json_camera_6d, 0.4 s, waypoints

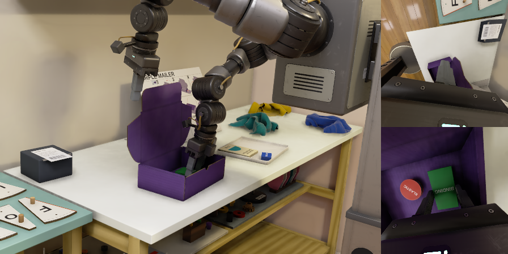R 10 144 1654, -25 90 36, 52 -19 83, 53. L -146 -82 1337, -21 92 34, -49 -40 77, 0. Camera 1390, 6 -96 -26
{"right": {"position": [0.010, 0.144, 1.654], "rotation": [-0.814, -0.402, 0.419, 0.522, -0.190, 0.832], "gripper": 0.053}, "left": {"position": [-0.146, -0.082, 1.337], "rotation": [-0.844, 0.010, -0.536, -0.494, -0.400, 0.772], "gripper": 0.000}}

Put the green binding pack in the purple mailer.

{"right": {"position": [0.011, 0.145, 1.656], "rotation": [-0.814, -0.404, 0.417, 0.521, -0.189, 0.833], "gripper": 0.051}, "left": {"position": [-0.146, -0.082, 1.337], "rotation": [-0.844, 0.011, -0.536, -0.495, -0.400, 0.772], "gripper": 0.000}}
